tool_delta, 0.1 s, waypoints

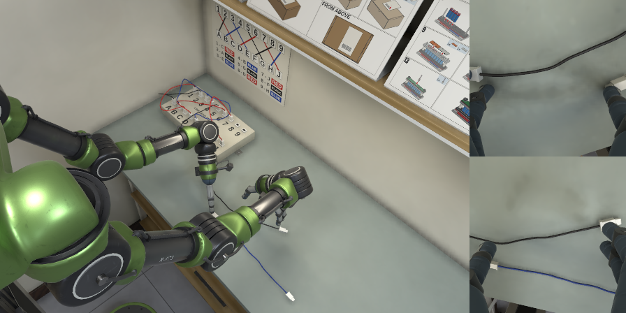R 88 1151 771, -11 99 9, 81 14 -58, 122, tips 0 -70 146, 12 69 147, -12 69 146. L -90 1201 868, 0 100 -4, 15 -4 -99, 126, tips 0 74 144, 12 -87 138, -12 -70 146. Base. Camera 1218, 0 76 65, 100 0 0

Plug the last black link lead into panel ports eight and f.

R504498502500499500500i500500500m500500500 L509494496497503498492t500496502i500527512m500501500 B500500501
